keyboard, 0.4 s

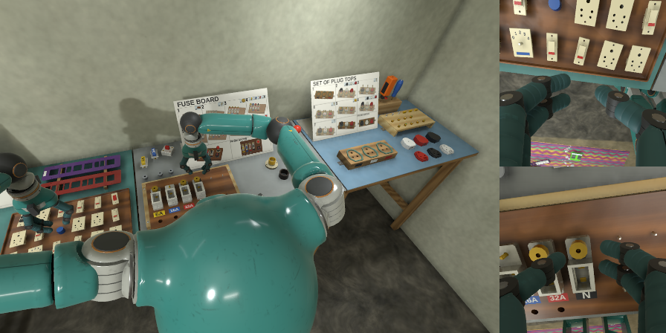R -163 759 693, 0 100 1, 96 0 28, 34, tips 0 -26 145, 12 26 146, -12 24 146. L -519 683 393, 0 100 1, 90 0 43, 25, tips 0 22 145, 12 -21 146, -12 -21 146. Base. Camera 856, 4 72 69, 100 -6 0

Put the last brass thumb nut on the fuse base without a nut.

R> d95 f2 w52 e19 z6 thumb 0 -1 0 middle 0 1 0
